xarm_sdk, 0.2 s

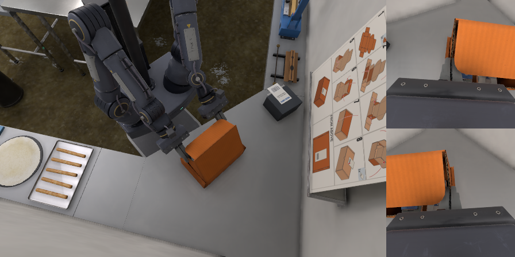R 445 -125 139, 77 1 -63, 0 -100 -1, 2. L 442 78 138, 77 1 -64, 2 -100 1, 2. Base. Camera 649 -256 948, -32 26 -91, 66 75 -2
right.set_servo_cartesian([444.8, -125.0, 138.7, -179.2, -50.6, -0.5])
right.set_gripper_position(14)
left.set_servo_cartesian([442.3, 78.2, 137.7, 179.4, -50.5, 1.7])
left.set_gripper_position(13)
base.move(0.0, 0.0, 0.0)

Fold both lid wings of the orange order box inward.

right.set_servo_cartesian([440.6, -125.2, 126.6, -178.6, -54.5, -1.5])
right.set_gripper_position(0)
left.set_servo_cartesian([438.0, 77.4, 126.7, 179.4, -54.5, 2.1])
left.set_gripper_position(2)
